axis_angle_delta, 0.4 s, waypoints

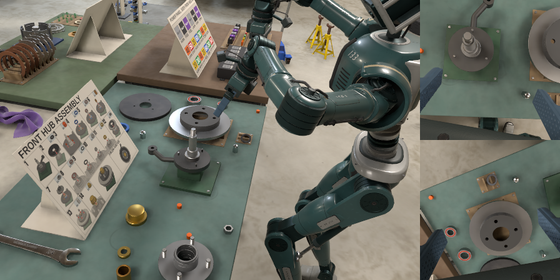R 416 -1 347, 0 0 -100, 0 100 0, 110. L 446 229 274, 42 1 -91, -1 -100 -1, 110. Base. Camera 163 1208 845, 26 -78 -57, -93 -35 6

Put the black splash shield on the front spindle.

right position: 0.1 0.0 -0.1; rotation: -0.18 0.98 0.11 0.1
left position: 0.1 0.1 -0.1; rotation: -0.19 0.98 0.11 0.1
base: 11.2 0.1 4.3
